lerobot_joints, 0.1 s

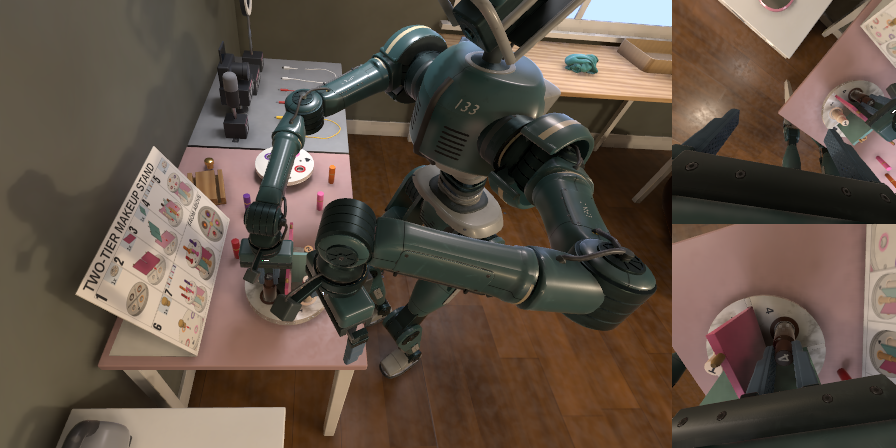R joints 79 -3 -97 51 -96 79 -9, 537 33 104, 0 -2 -100, 90 -43 1, 22. L joints 107 49 -98 85 -79 96 -144, 514 289 324, 0 0 -100, 0 -100 0, 110. Torso joints 443. Base. Camera 664 507 836, -35 -57 -74, -89 45 8
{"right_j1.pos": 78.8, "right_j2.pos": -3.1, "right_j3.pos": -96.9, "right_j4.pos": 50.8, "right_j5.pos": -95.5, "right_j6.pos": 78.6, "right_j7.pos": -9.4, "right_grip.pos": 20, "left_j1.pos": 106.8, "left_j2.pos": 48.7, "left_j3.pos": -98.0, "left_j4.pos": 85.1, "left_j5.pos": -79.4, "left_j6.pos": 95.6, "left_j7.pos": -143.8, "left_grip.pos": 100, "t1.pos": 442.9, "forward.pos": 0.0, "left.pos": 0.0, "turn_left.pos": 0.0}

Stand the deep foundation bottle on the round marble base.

{"right_j1.pos": 77.8, "right_j2.pos": -3.6, "right_j3.pos": -97.3, "right_j4.pos": 49.7, "right_j5.pos": -95.9, "right_j6.pos": 77.8, "right_j7.pos": -9.8, "right_grip.pos": 14, "left_j1.pos": 106.8, "left_j2.pos": 48.7, "left_j3.pos": -98.0, "left_j4.pos": 85.1, "left_j5.pos": -79.4, "left_j6.pos": 95.5, "left_j7.pos": -143.8, "left_grip.pos": 100, "t1.pos": 442.9, "forward.pos": -0.1, "left.pos": -0.1, "turn_left.pos": 0.0}
